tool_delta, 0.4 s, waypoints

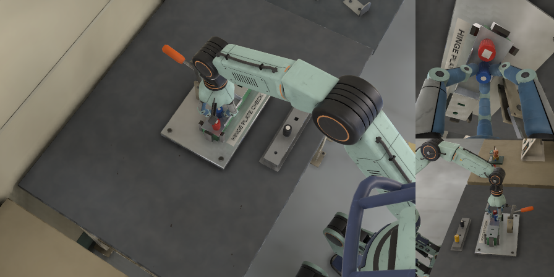R -25 1234 652, 2 100 -1, -81 2 59, 18, tips 0 -19 145, 14 8 145, -14 8 145. Base. Camera 1314, -4 91 42, 100 4 0

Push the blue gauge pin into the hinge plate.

R500500498500500500503t500498500i502501500m498501500 B499500500
